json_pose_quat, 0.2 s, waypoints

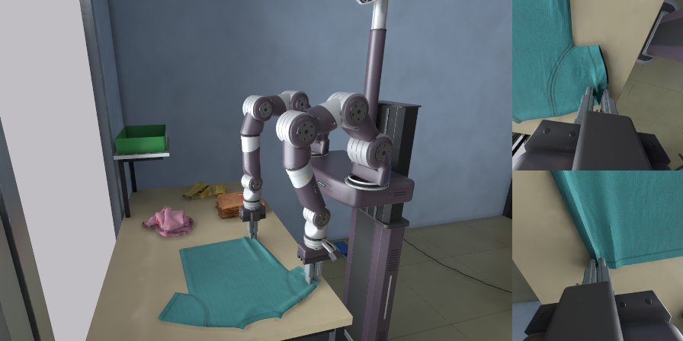R 352 -95 22, -1 0 -100, 100 5 -1, 5. L 237 214 14, 0 0 -100, -100 -6 0, 18. Base. Camera 644 975 639, -26 -92 -30, -96 28 0
{"right": {"position": [0.352, -0.095, 0.022], "rotation": [0.002, -0.688, -0.726, 0.002], "gripper": 0.005}, "left": {"position": [0.237, 0.214, 0.014], "rotation": [0.001, 0.728, -0.686, 0.000], "gripper": 0.018}, "base": [0.000, 0.000, 0.000]}

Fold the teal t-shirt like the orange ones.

{"right": {"position": [0.352, -0.094, 0.022], "gripper": 0.007}, "left": {"position": [0.240, 0.214, 0.012], "rotation": [-0.004, 0.728, -0.686, 0.001], "gripper": 0.012}}
